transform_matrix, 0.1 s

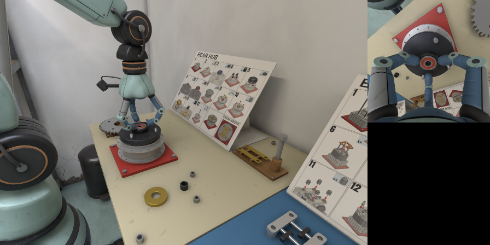R 233 32 99, -1 0 -100, 88 47 -1, 42, tips 0 -29 133, 25 14 132, -25 14 132. Base. Camera 66 -462 345, 49 76 -42, 84 -54 1
matrix: -0.467 0.884 -0.006 0.233 0.884 0.467 0.000 0.032 0.003 -0.005 -1.000 0.099; gripper: 0.042; thumb: 0.000 -0.029 0.133; index: 0.025 0.014 0.132; middle: -0.025 0.014 0.132
base: 0.000 0.000 0.000

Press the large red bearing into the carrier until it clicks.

matrix: -0.467 0.884 -0.007 0.233 0.884 0.467 0.000 0.032 0.003 -0.006 -1.000 0.099; gripper: 0.032; thumb: 0.000 -0.021 0.133; index: 0.019 0.010 0.132; middle: -0.019 0.011 0.132
